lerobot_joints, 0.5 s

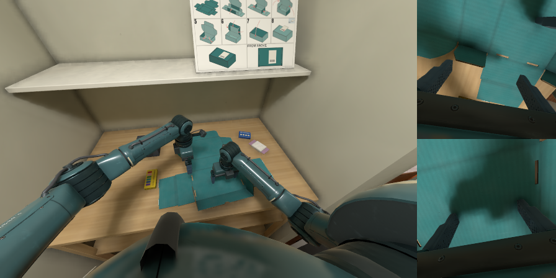R joints 19 19 -29 95 24 -98 28, 442 -177 15, 9 0 -100, 4 -100 0, 100. L joints 64 1 -75 60 59 -89 -31, 521 -18 98, 3 1 -100, -100 -5 -3, 110. Torso joints 474. Base. Head -14 43. Camera 108 -19 607, 71 -17 -68, -24 -97 0
{"right_j1.pos": 19.1, "right_j2.pos": 18.9, "right_j3.pos": -29.4, "right_j4.pos": 95.3, "right_j5.pos": 23.5, "right_j6.pos": -98.0, "right_j7.pos": 27.7, "right_grip.pos": 91, "left_j1.pos": 64.4, "left_j2.pos": 1.2, "left_j3.pos": -74.6, "left_j4.pos": 60.1, "left_j5.pos": 58.9, "left_j6.pos": -88.8, "left_j7.pos": -31.2, "left_grip.pos": 100, "t1.pos": 473.9, "forward.pos": 0.0, "left.pos": 0.0, "turn_left.pos": 0.0, "pan.pos": -13.7, "tilt.pos": 43.0}

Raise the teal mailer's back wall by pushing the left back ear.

{"right_j1.pos": 18.5, "right_j2.pos": 18.8, "right_j3.pos": -29.8, "right_j4.pos": 93.7, "right_j5.pos": 23.4, "right_j6.pos": -96.6, "right_j7.pos": 27.2, "right_grip.pos": 91, "left_j1.pos": 63.4, "left_j2.pos": -2.0, "left_j3.pos": -75.1, "left_j4.pos": 50.7, "left_j5.pos": 57.7, "left_j6.pos": -84.0, "left_j7.pos": -36.1, "left_grip.pos": 100, "t1.pos": 473.1, "forward.pos": 0.0, "left.pos": 0.0, "turn_left.pos": 0.0, "pan.pos": -13.7, "tilt.pos": 43.0}
